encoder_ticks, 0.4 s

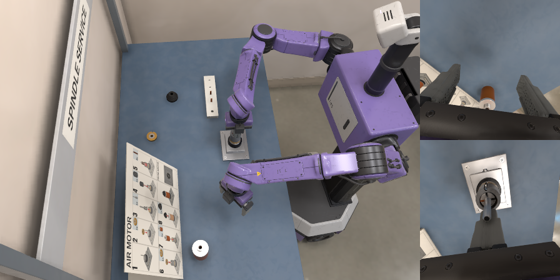R joints 96 22 94 89 -45 -118 25, 500 -30 143, 0 0 -100, -99 11 0, 2. L joints 146 13 14 81 3 -80 66, 570 246 194, 1 0 -100, -52 85 0, 94. Torso joints 720. Base. Camera 722 618 1354, -8 -46 -88, -98 18 0
3137,2296,3112,3066,1538,703,2327,2,3706,2194,2204,2975,2081,1141,2804,94,720,0,0,2048

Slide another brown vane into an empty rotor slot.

3101,2299,3119,3074,1499,714,2324,0,3705,2194,2203,2976,2080,1142,2803,94,721,0,0,2048
